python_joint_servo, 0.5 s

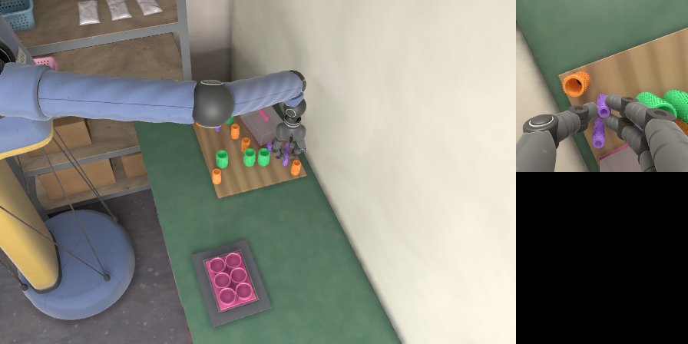R joints 92 28 -124 66 -60 14 -22, 939 -308 936, 0 0 -100, -89 45 0, 7, tips 0 -17 176, 15 13 178, -15 12 178. Torso joints 893. Camera 335 -1280 2363, 26 53 -81, 92 -38 5
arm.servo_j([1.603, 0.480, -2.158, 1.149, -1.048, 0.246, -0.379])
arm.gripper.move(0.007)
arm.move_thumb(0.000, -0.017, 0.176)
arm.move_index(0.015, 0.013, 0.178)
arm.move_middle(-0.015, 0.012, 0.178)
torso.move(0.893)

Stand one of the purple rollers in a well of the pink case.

arm.servo_j([1.639, 0.554, -2.149, 1.241, -1.066, 0.220, -0.362])
arm.gripper.move(0.000)
arm.move_thumb(0.000, 0.001, 0.169)
arm.move_index(0.015, 0.000, 0.173)
arm.move_middle(-0.015, -0.001, 0.173)
